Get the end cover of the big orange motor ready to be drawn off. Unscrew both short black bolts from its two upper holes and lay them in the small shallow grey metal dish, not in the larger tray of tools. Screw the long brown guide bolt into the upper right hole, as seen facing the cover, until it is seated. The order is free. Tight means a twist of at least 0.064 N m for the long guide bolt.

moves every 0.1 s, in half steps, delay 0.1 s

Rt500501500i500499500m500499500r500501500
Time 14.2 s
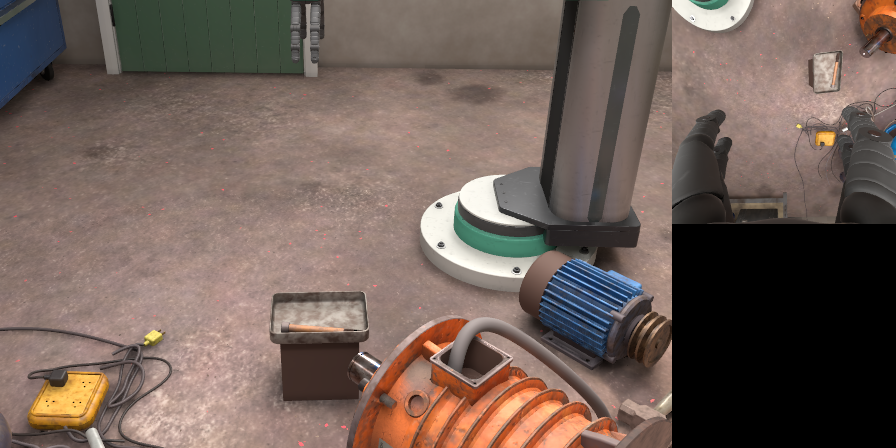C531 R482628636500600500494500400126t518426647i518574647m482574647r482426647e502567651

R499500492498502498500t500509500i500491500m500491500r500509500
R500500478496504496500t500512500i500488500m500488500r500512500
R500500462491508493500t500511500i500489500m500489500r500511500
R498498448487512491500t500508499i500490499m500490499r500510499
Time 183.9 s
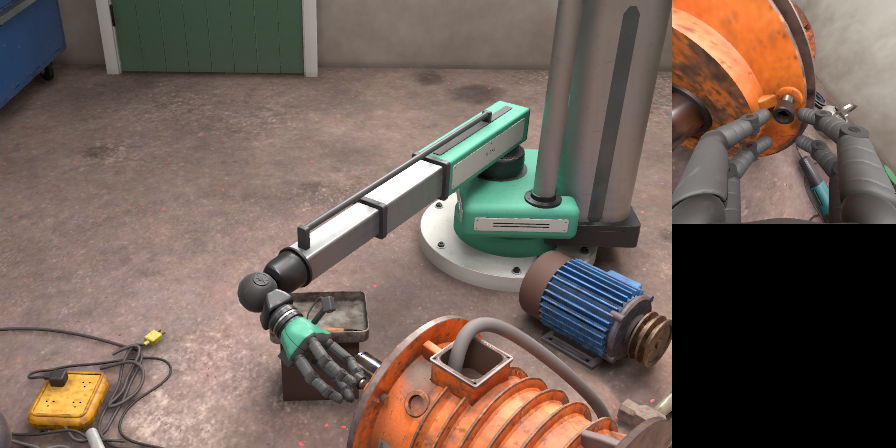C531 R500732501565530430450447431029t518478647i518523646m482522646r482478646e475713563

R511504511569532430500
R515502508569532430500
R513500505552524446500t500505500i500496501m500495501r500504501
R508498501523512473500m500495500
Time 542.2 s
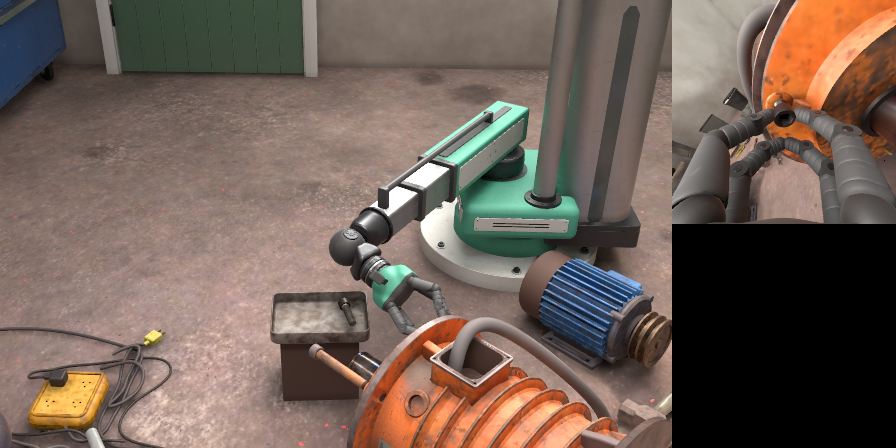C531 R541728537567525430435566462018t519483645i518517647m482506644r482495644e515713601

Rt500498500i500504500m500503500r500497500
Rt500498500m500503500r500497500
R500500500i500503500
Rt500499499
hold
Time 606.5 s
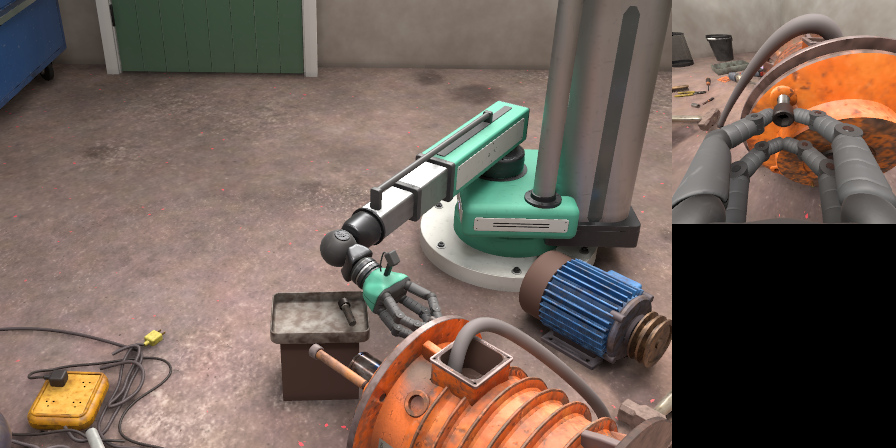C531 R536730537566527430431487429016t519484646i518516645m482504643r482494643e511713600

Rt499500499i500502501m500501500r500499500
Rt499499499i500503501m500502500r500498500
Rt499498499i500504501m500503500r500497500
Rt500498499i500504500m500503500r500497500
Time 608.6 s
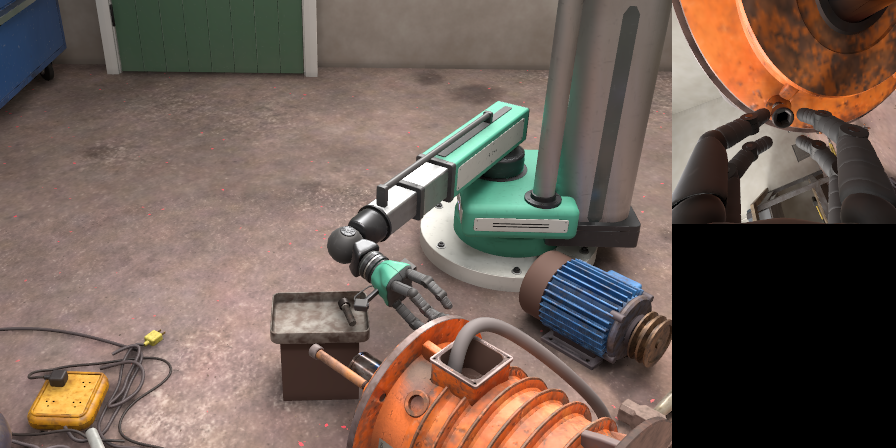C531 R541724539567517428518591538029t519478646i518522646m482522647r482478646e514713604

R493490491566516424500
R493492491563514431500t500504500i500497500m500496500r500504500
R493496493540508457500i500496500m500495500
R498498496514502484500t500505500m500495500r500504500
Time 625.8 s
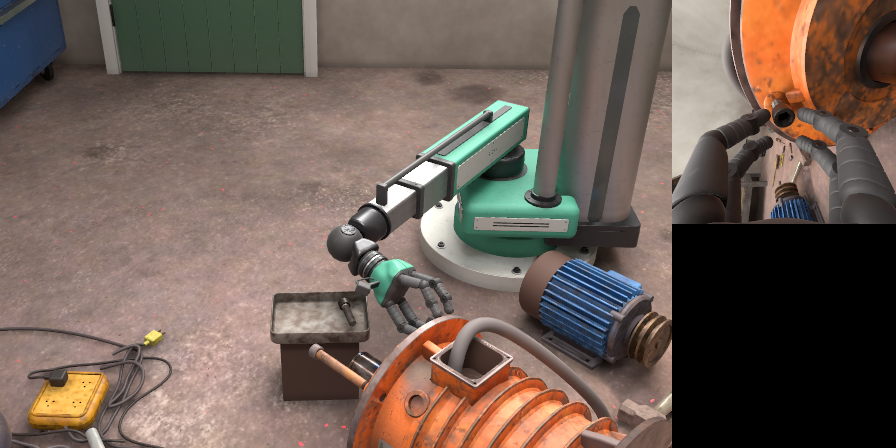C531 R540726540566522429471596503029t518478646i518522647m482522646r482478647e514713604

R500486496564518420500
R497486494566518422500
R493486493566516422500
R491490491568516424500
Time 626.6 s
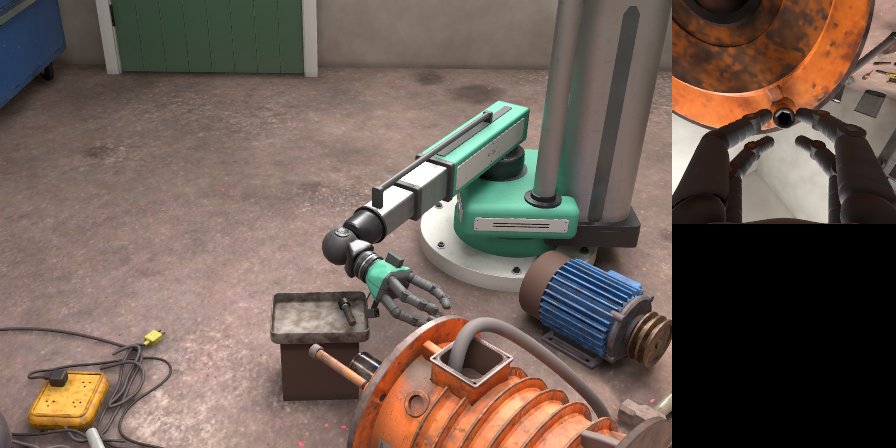C531 R538721537568513428566532568023t518481647i518520647m482520646r482481647e512713602

Rt501500500i500499500m500496501r500505500
Rm500496501r500505500
Rt500499499i500500499m500495500r500505500
Rm500494500
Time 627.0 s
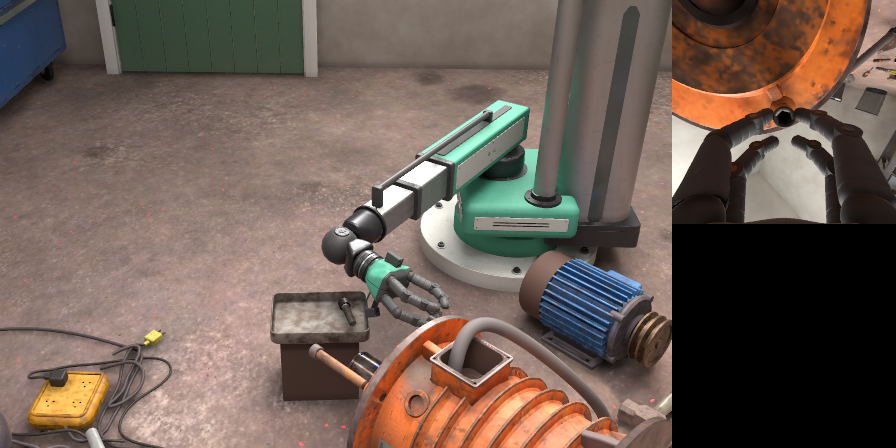C531 R538721538568514428566531568021t519482647i518519647m482516647r482486647e512713602

Rt499511497i500485495m500487495r500512495
Rt500520492i500472488m500477487r500523487
R500502502494500505500t500526488i500464481m500470480r500530480
R505504506471494531500m500475483r500526483
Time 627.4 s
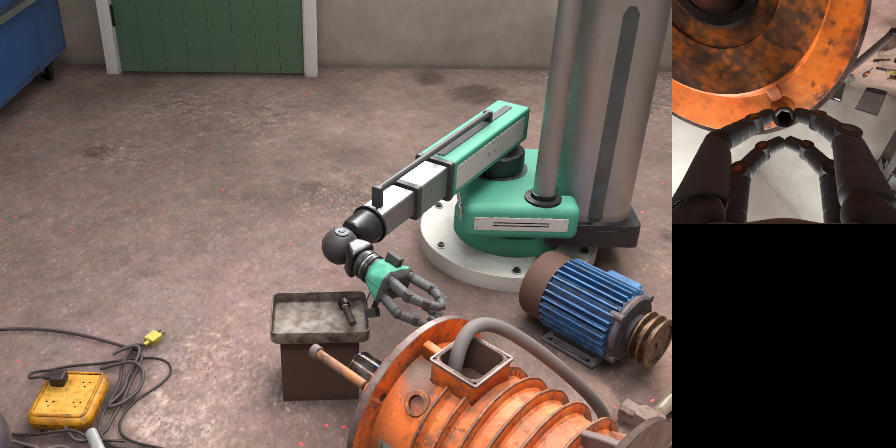C531 R538721537568514428566531568017t518483646i518517646m482506644r482495644e512713602

R509506509446488560500t500525488i500465481
R509508509436486574500m500475485
R507512509434484578500
R507514507434482580500
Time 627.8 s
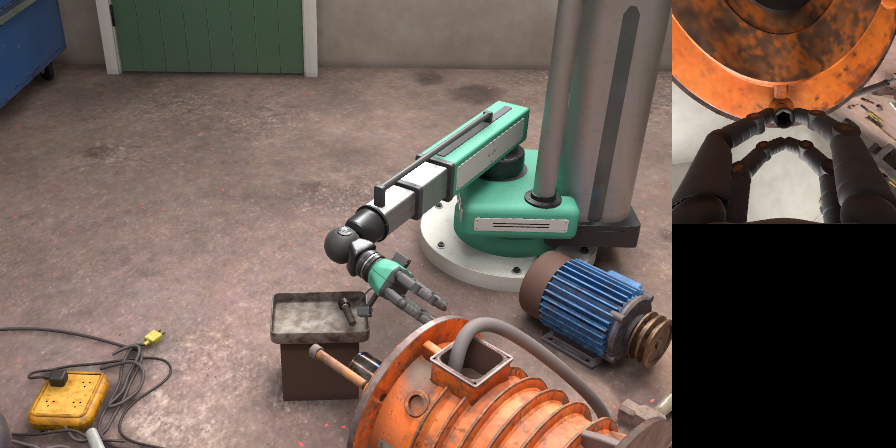C531 R540722539567515428542573554015t519484646i518516646m482505643r482495643e513713604

R505514506436480580500
R503516506436478580500
R500518504436478580500
R496518500436476578500t499523489i500463479
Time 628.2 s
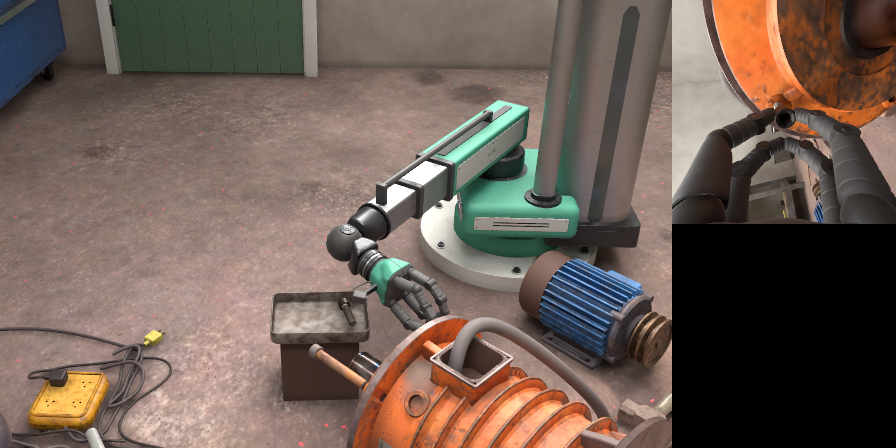C531 R540725540567520428482598511016t519485646i518517647m482505643r482495643e514713604

R494518499438474577500
R492518497436474578500
R491516493436474578500
R489512491434472576500
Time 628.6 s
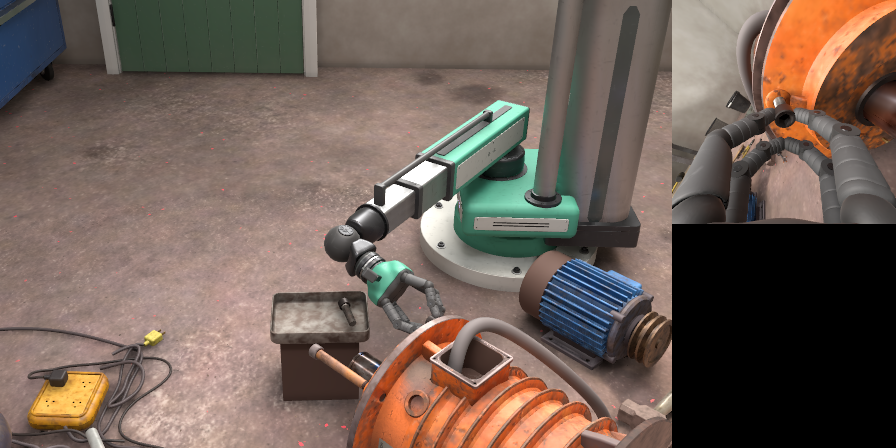C531 R538728540566525429435565462015t520485646i518517647m482505643r482495643e513713603

R487510489434472574500
R489506487432472574500
R489504487435474568500t499518492i501472486m500481489r500520489
R493504491460484543500t500507498i500490497m500493497r500507497
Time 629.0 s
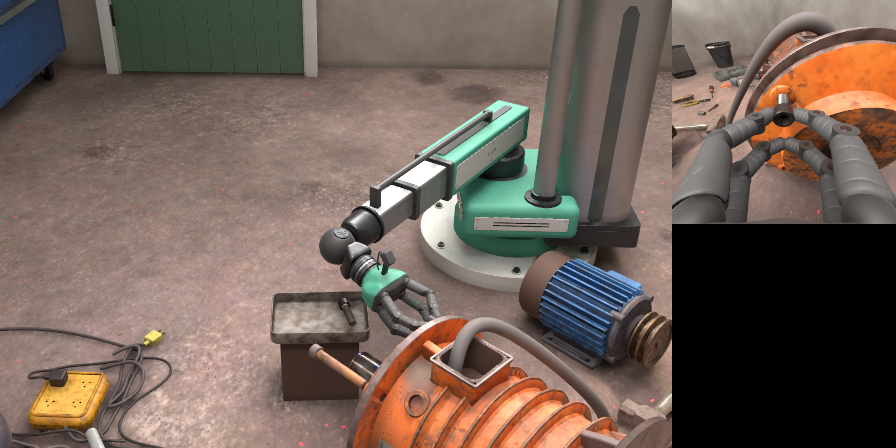C531 R536729538566527430428495431015t520485646i518515646m482505643r482495643e510713601

R500504496488494515500t500500499i500501501m500501500r500499500
R502502498t500499499i500503501m500502500r500498500
Rt499498500i500504501m500503500r500497500
Rt499497500i500504500m500503500r500496500
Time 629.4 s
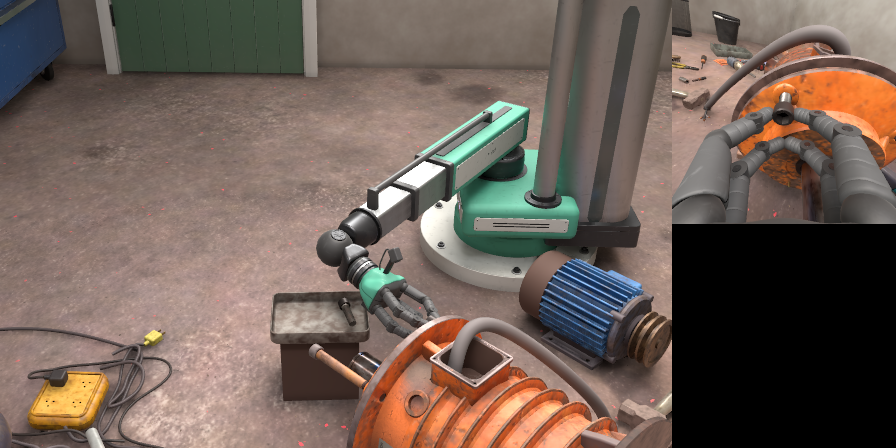C531 R535730537566527430437470429019t520482646i518518647m482507644r482493644e509713600

Rt499494500i500505499m500510501r500489501
Ri500503499m500511502r500488502
Rt499499500i500501500m500510502r500489502
Rm500507502
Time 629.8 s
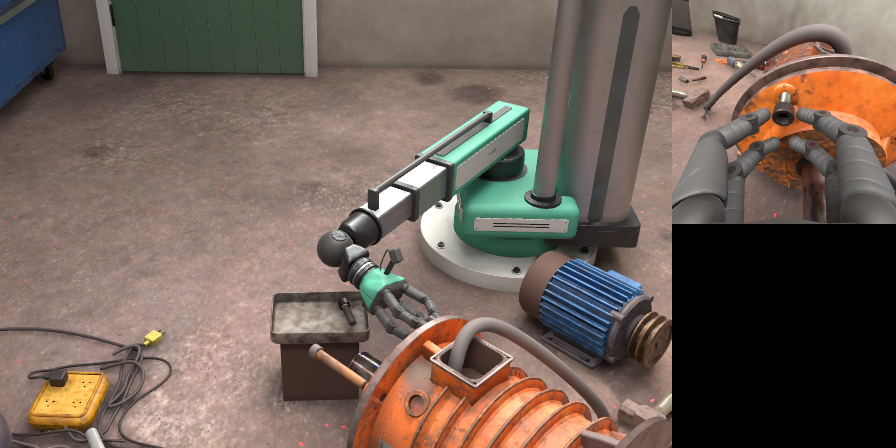C531 R535730537566527430437470429029t519477646i518522646m482515645r482485645e509713600

R500500500506502495500r500496501
R505500506529512471500
R509500511556522443500
R511498511567528430500
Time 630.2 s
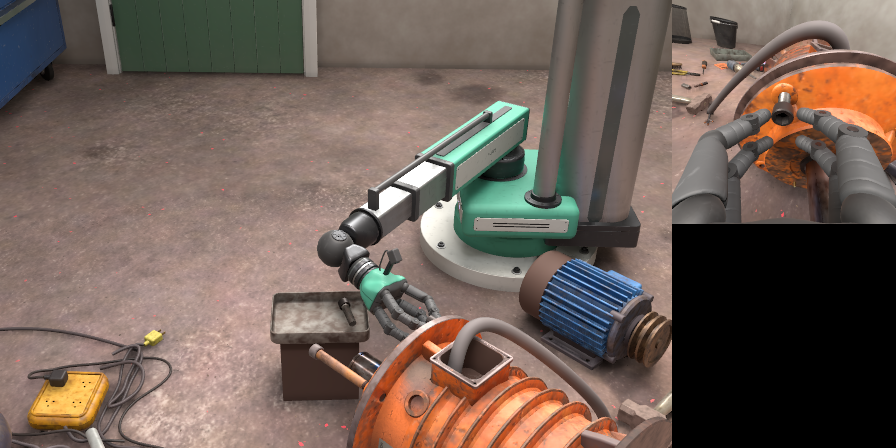C531 R535730537566527430432483429028t518478646i518522647m482522647r482479646e510713600

R513496509566528428500
R513494509566528426500
R511492509566526426500
R511490505566524424500
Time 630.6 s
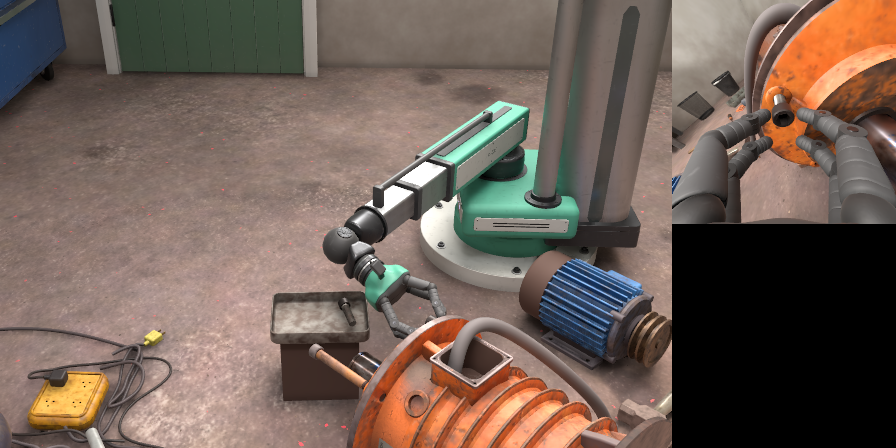C531 R538729540566526429430554454028t518478646i518522647m482522647r482478646e512713603

R508488503564524424500
R506486501564524424500
R504484500564522422500
R502484498566520422500
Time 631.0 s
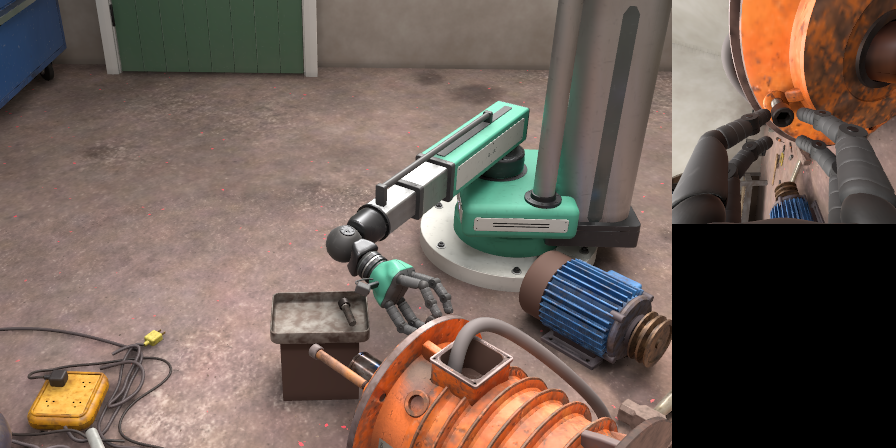C531 R540726540567522429472596502028t518478646i518522647m482522647r482478646e514713604

R500486496566520422500
R497486492566518422500
R495488492566516424500
R491490491566516424500
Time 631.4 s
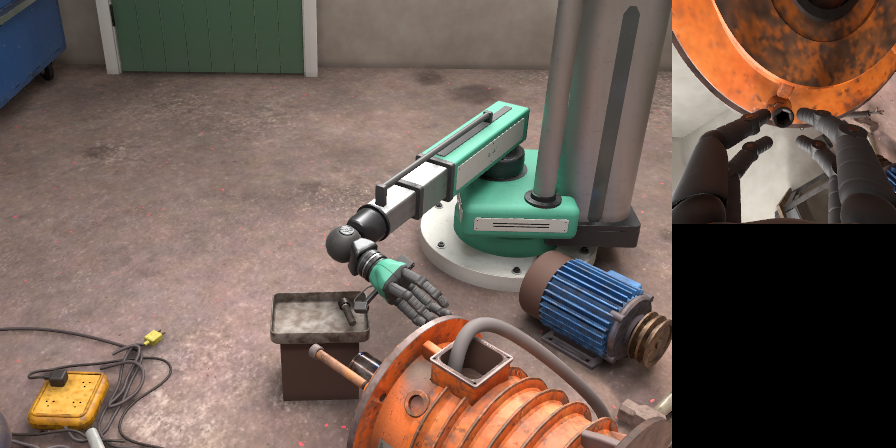C531 R540723539568516428532581548028t518478646i518522647m482522647r482478646e513713604

R491490491562514429500t500504500i500495500m500496500r500503500
R493494495539508455500i500494500m500495500r500504500
Rt500504500m500495500
R500500500t500504500i500494500m500495500r500504500
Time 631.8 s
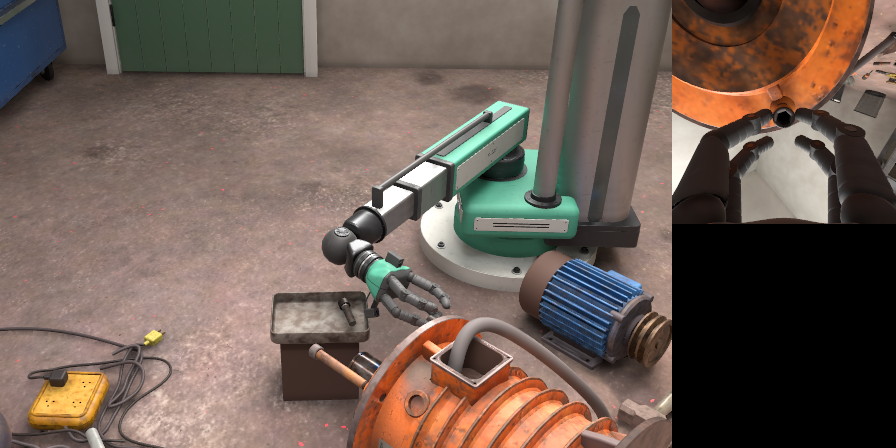C531 R538721538568513428566532568022t518481646i518519647m482519647r482480646e512713602

Rt500499500i500499499m500495500r500504500
Rt500499500m500495500r500504500
Rm500495500r500504500
Rr500504501
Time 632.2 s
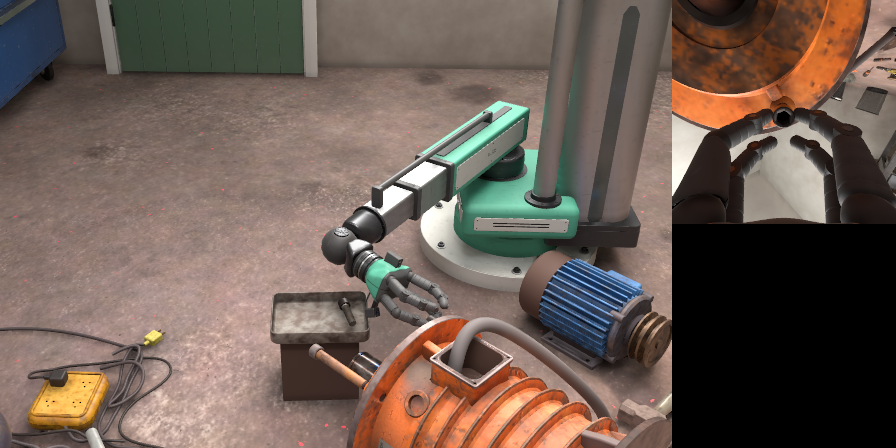C531 R538721538568513428566531568021t518481647i518518647m482514647r482484646e511713602

Rr500504500
Rt500505498i500493498m500494497r500505498
Rt500515495i500480492m500481491r500518491
Rt500518492i500474488m500476487r500522488
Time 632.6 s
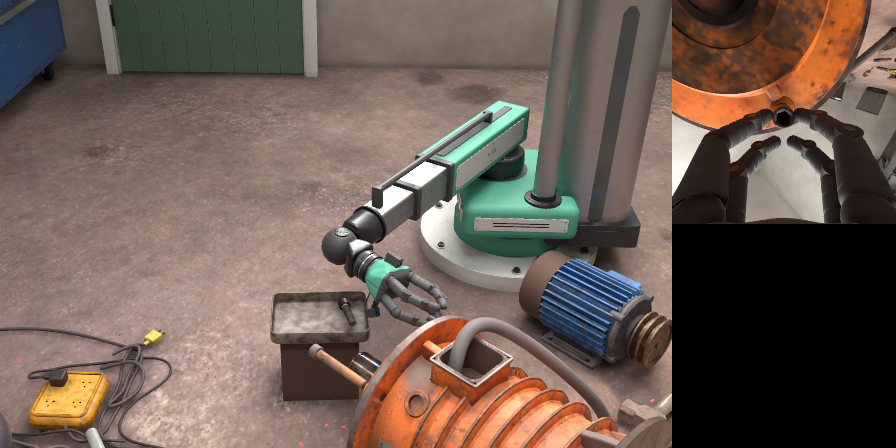C531 R538721538568513428566531568021t518481647i518518646m482510646r482489646e512713602

R500500500496500504500t500517493
R504504504474494533500t500518492i500473487m500481489r500519489
R507506509447488562500t500518492i500471486m500479488r500521488
R507510509434484576500t500521490i500468483m500476485r500524486
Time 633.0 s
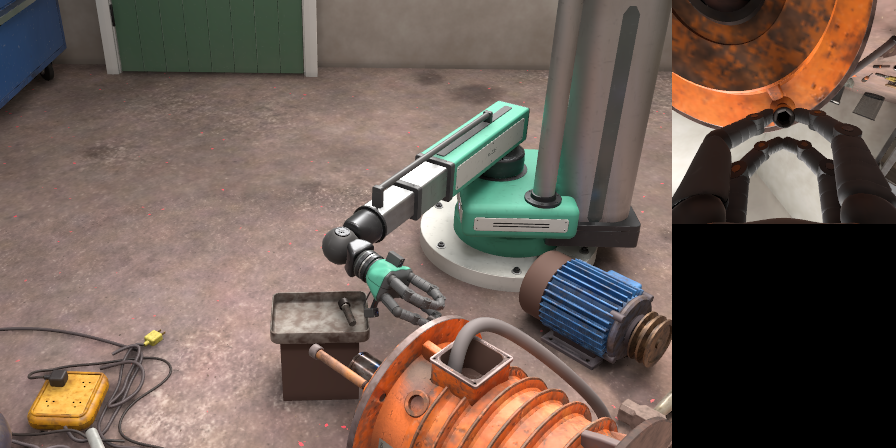C531 R539721538568514428561544566017t519484646i518517646m482504643r482493644e512713603

R507514509432484578500t500523489i500465481m500474483r500527484
R505516508434482578500i500465480
R503516506436480580500
R498516504436480580500
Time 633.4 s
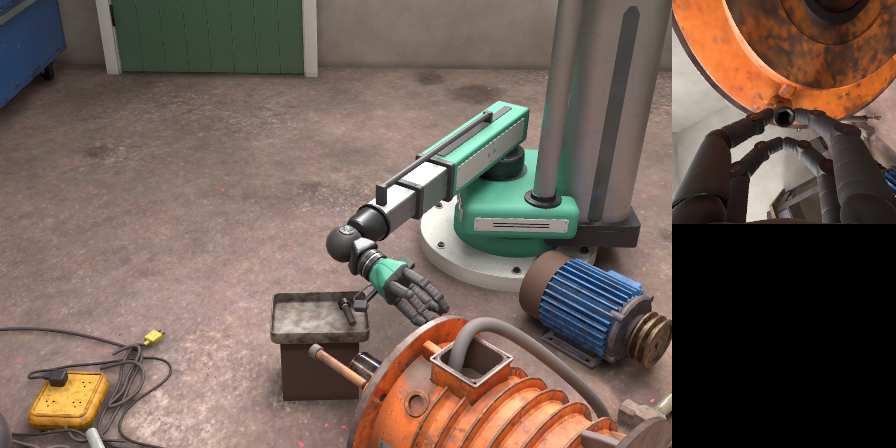C531 R540724540567517428514593535016t519484645i518517647m482503643r482493644e514713604

R496518502436478580500
R494518499436476580500
R492518497436476578500
R489516495436474578500t499521491i501464479
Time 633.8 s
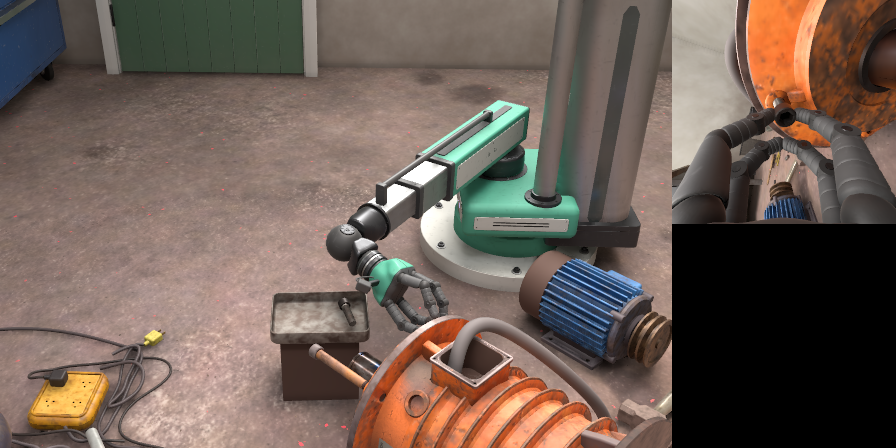C531 R540727541567523429455588486016t520485645i518518647m482503643r482494644e513713604

R487514491434474576500
R487510489434474574500i501463478
R487508489434474574500
R487504487432472574500i501465479
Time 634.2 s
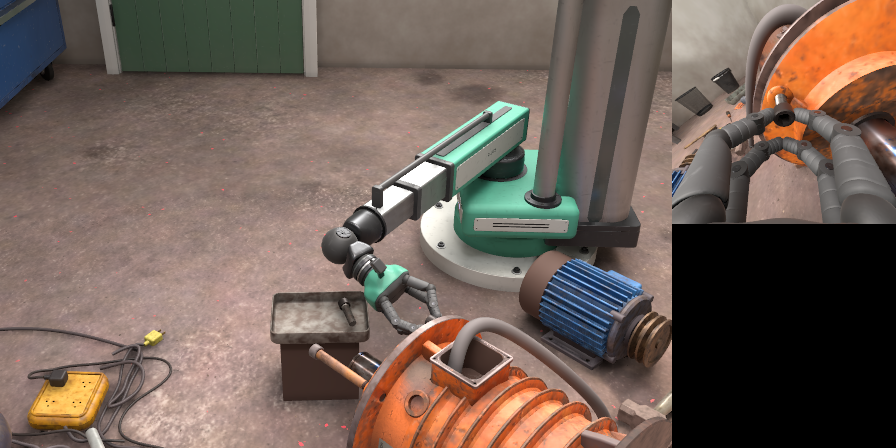C531 R537729539566526430426533442016t519484646i518516646m482503643r482494644e511713602

R489502489437474569500t499517492i501473486m500480488r500521488
R493500493460484543500t500507498i500491498m500493497r500507497
R498502498486494516500t500500499i500502501m500501500r500499500
Rt500499499i500503501m500502500r500498500
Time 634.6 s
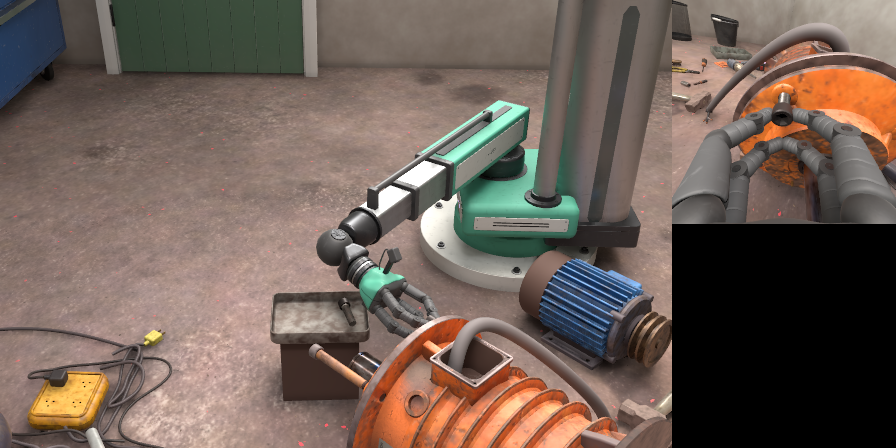C531 R535729537566527430436472429016t520482646i518515645m482504644r482493644e509713600

Rt499498499i500504500m500503500r500497500
Rt499497500i500504500m500504500r500497500
Rt499495500i500506500m500513501r500490501
Ri500503500m500513502r500490502
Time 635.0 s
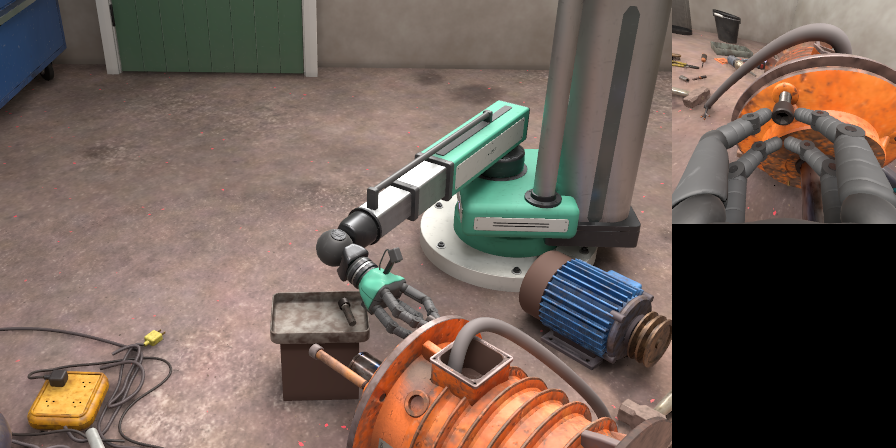C531 R535730537566527430437470428025t519479646i518520646m482508644r482489644e509713600

Rt499499500m500512502r500491502
Rr500494501
hold
hold
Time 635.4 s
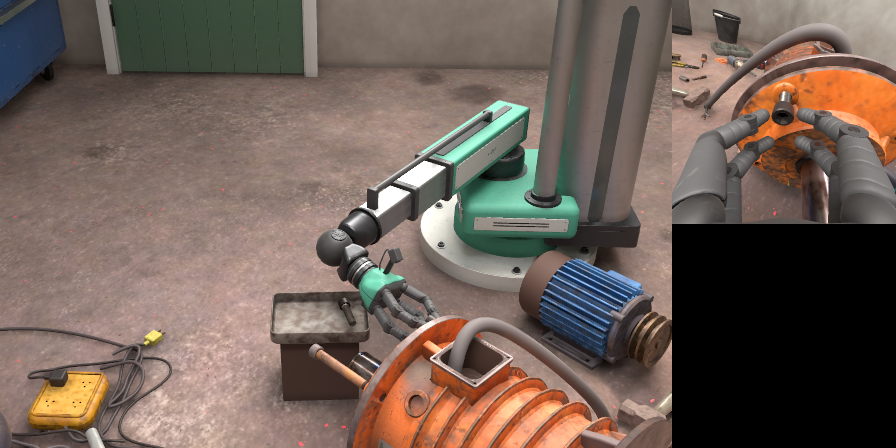C531 R535730537566527430437470428029t518477646i518522646m482521646r482479646e509713600

hold
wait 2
R507500505529512469500
R511500511558524439500
R511500511567528430500m500501500
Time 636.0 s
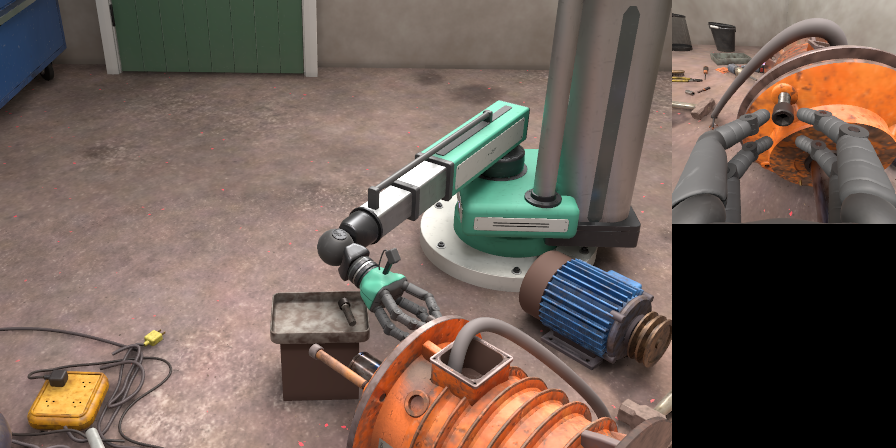C531 R536730538566527430429492430029t518477646i518522646m482521646r482478646e510713601

R511498509566528428500
R513494509566528426500
R513492509566528424500
R511490505566526424500
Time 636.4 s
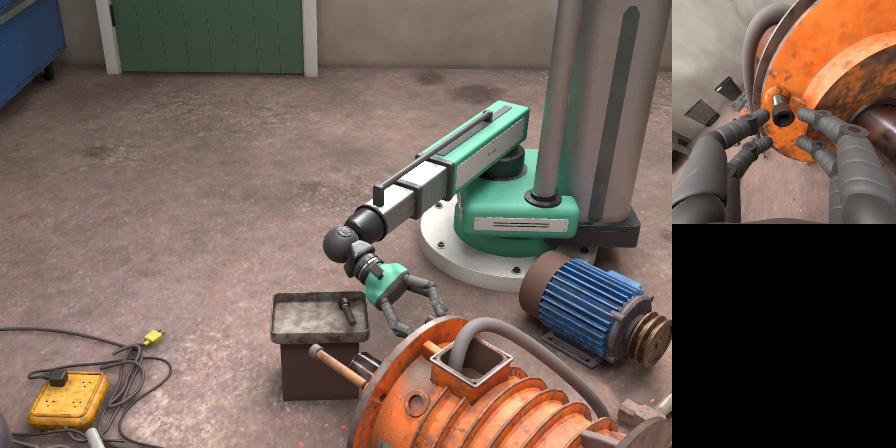C531 R538729540566526430433562460029t518477646i518522646m482522646r482478646e512713603

R508488503564524424500
R506486501564524422500
R504486500564522422500
R502486498564520422500
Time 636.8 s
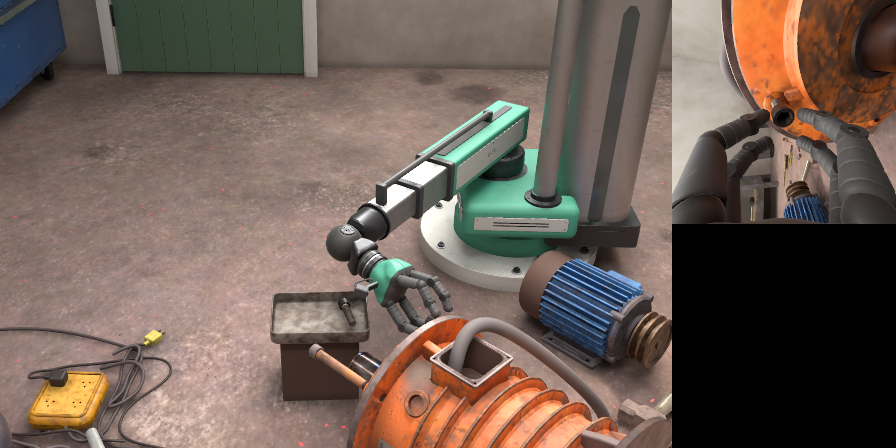C531 R540726541567521429479597509029t518477646i518522646m482522646r482478646e514713604

R500486496564520422500
R497488494566518422500
R495488491566516422500
R491490489566516422500
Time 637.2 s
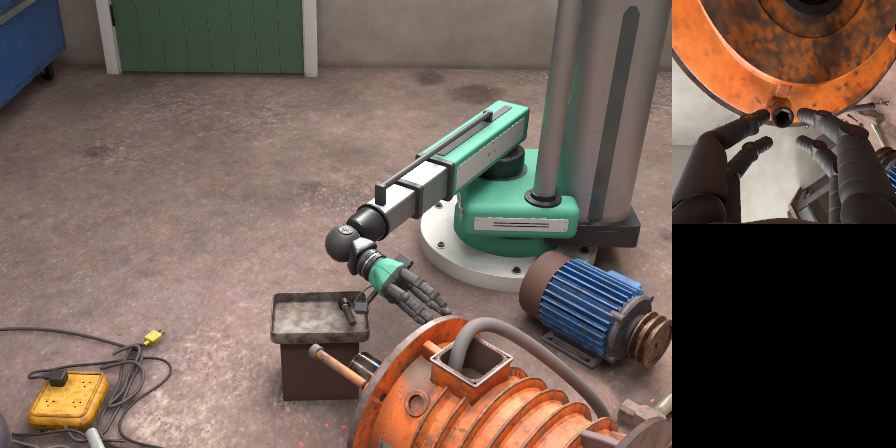C531 R540723539568516428538576553029t518477646i518522646m482522646r482478646e513713604

R491492491562514429500t500503500i500497500m500497500r500503500
R493496495539508455500t500504500i500496500m500496500r500504500
hold
Rt500504500i500496500m500496500r500504500
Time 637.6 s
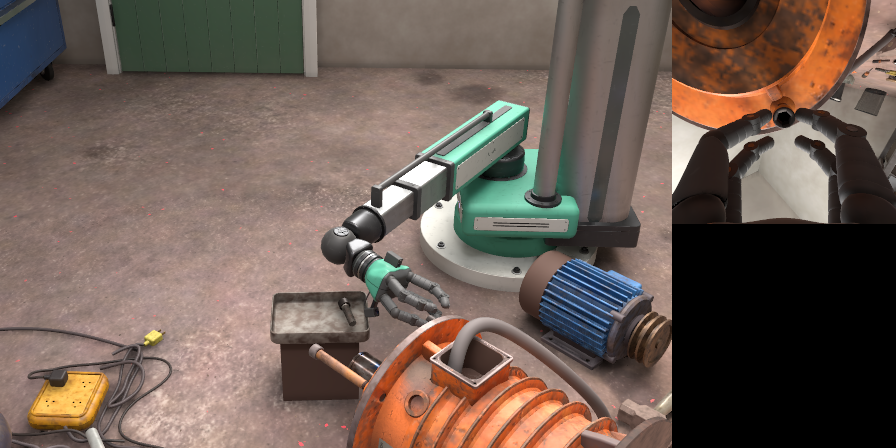C531 R538721538568514428566531568024t518480646i518520646m482519646r482481646e511713602

Rt500504500i500496500m500496500r500504500
Ri500501500r500504500
Rt500498500i500501500m500496500r500504500
Rm500496501r500504501
Rr500504501
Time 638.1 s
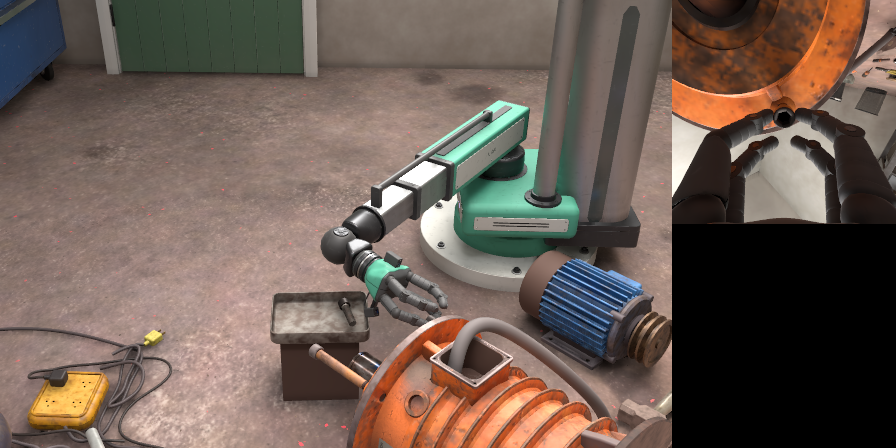C531 R538721538568514428566531568023t518481647i518520647m482515646r482486646e511713602

Rt501500500i500499500r500501500
Rt500510497i500486495m500488494r500512494
Rt500503500i500496500m500498500r500502500
Rt500499500i500499500m500499500r500500501
